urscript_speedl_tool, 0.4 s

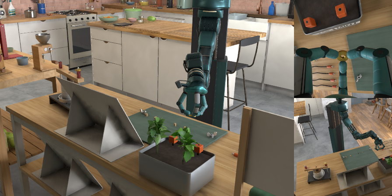R 183 537 1259, -10 94 -34, -9 33 94, 22, tips 0 -20 135, 16 9 135, -16 9 135. Base. Camera 713, 0 34 94, 100 0 0

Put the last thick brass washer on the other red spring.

speedl(in_tool([0.045, -0.079, -0.201, 0.23, 0.08, -0.08]), a=5)
rq_move(243)
set_thumb([0.000, 0.000, 0.000])
set_index([0.000, 0.000, 0.000])
set_middle([0.000, 0.000, 0.000])
set_base([0.000, 0.000, 0.000])
